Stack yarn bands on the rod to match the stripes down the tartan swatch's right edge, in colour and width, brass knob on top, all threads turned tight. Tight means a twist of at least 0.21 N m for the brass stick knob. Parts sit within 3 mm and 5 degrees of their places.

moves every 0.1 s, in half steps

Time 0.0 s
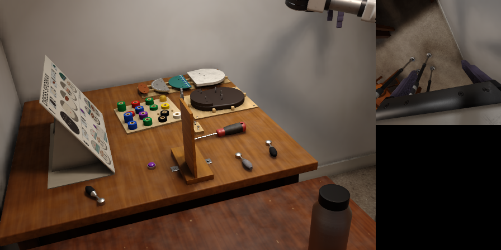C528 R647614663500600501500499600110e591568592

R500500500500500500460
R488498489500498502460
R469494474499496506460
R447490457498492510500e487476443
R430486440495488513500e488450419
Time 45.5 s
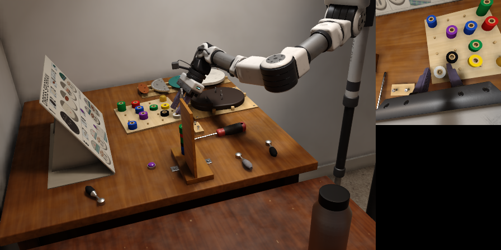C528 R476657565443579476461499592038e555601501

R500526500498500500496
R500508500498500500496
R500500500500500500496e502508500
hold
R500500500500500500496
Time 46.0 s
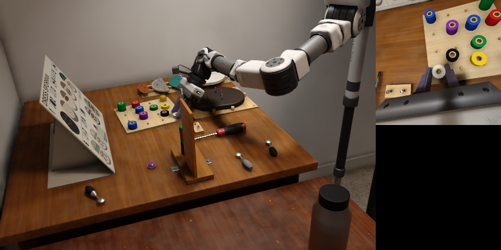C528 R476661565443579476461500592031e555604501

hold
hold
R500474500
R501446496
R503424480500498500500
R505416460500496500500e519460472
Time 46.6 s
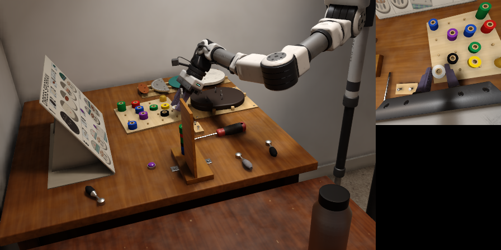C528 R477650563443579475460500592031e556598499

R507420436500494500500e534464461
R510430422500490500500e541468458
R512434416500488500500
R510434416500486500500
R510434416500486500500
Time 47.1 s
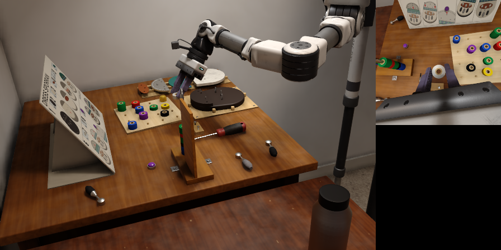C528 R479630543446579471452500588031e567588488

R510434416500486500500
R510434416498484500500e539472472
R512434416498484500500
R512434416500486500500
R510436414500486500500
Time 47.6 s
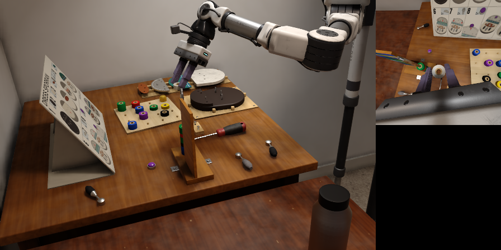C528 R483612520450579464440500580031e578579481

R511442412500488500500e539480483
R510454414500490500500
R509474428500492500500
R506490448
R502500474
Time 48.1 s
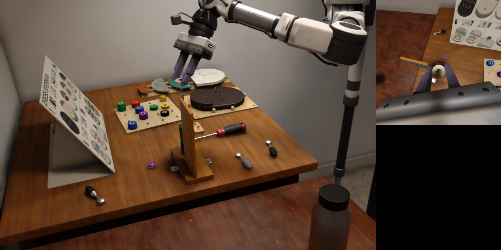C528 R486602500454579460434500575031e588576477

hold
R500500500
hold
R500502500
R500514500
R500528502
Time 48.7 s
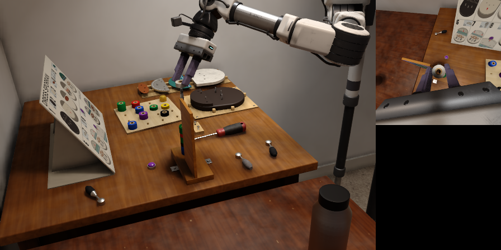C528 R486603499454579460434500575031e589576477

R498542501
R500554500
R500572500e503540497
R500586500
R500588500
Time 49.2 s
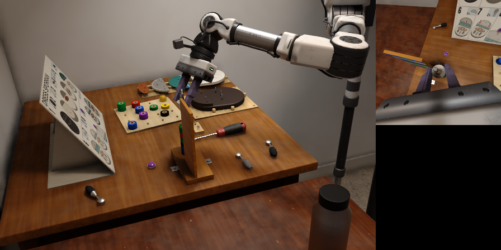C528 R485620499454579459434500575031e590585476

R500576502500500500510e504544501
R501556502500498500509
R500538500
R500520500
hold
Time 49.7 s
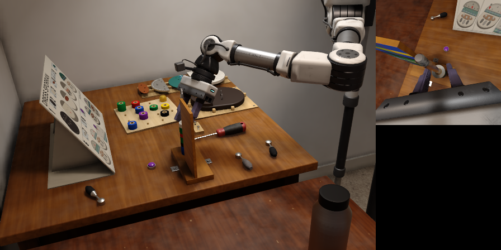C528 R485634499454579459433500575040e590592477

hold
hold
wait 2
R516500518
R530498540500502500500
R508494563500504500500
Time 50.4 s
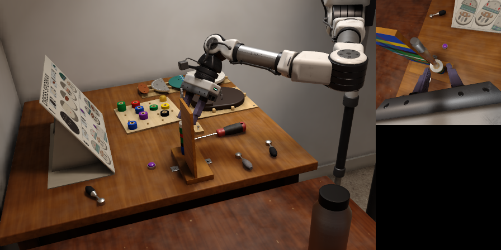C528 R489634503454579459434500575040e591592476

R474492582500506500500e439500525
R450496589500508500500
R440502587500510500500
R435508583500512500500
R433514583500514500500e424508550
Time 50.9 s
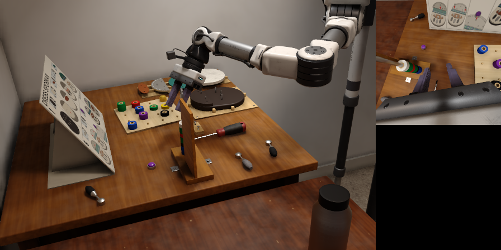C528 R476634526451579463440500580040e571591486

R432518580500514500500
R432520580500514500500
R432520580500514500500
R432522578500514502500
R432522578500516502500e446512563
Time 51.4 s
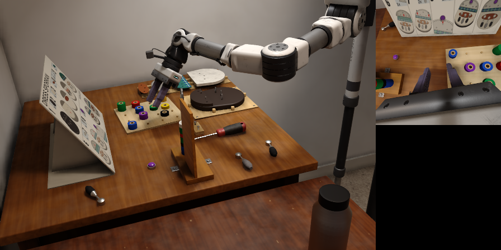C528 R457639548447579469451501587040e553593502

R432522578502516500500e449514566
R432520580502514500500e452512571
R430520580500514502500
R430522578500514502500
R432522578502514500500
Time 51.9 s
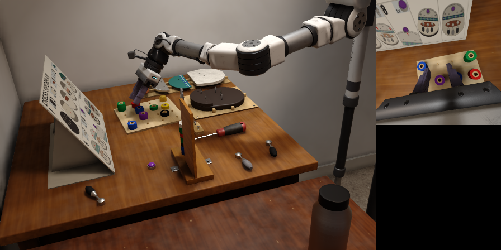C528 R438645569443579477463501593040e539596522

R432522578502512500500
R435520573500510502500
R449516558500508502500
R464510539
R481502518
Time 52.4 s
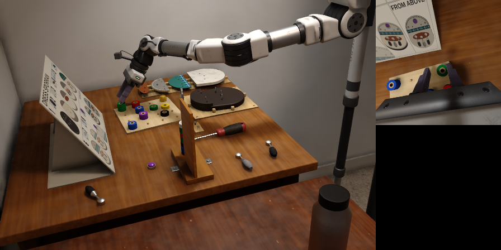C528 R423650586441579482471500596040e531596545

R495500505
hold
hold
R500500500
R500502500
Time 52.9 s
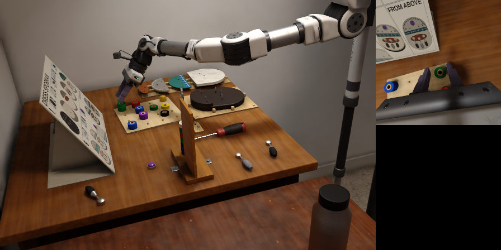C528 R423650587441579482471500596040e531596546

R500516500
R500530500500500500496
R500534500
R500530500
R500516500500500500496
